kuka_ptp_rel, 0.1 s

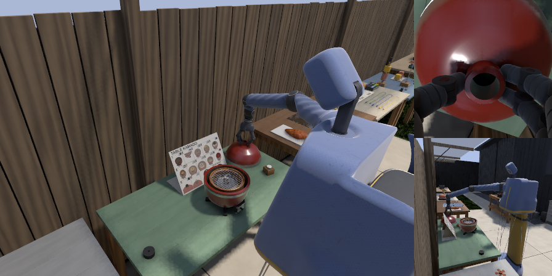R joints 82 43 -112 39 -67 17 71, 902 -707 144, 1 1 -100, 94 33 1, 36, tips 0 -30 177, 15 30 178, -15 28 178. Torso joints 856. Base. Camera -162 720 1211, 62 -59 -51, -68 -74 3

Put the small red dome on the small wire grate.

PTP_REL {A1 0.11, A2 0.16, A3 0.07, A4 0.32, A5 -0.07, A6 -0.16, A7 0.10}
GRIP(22.0)
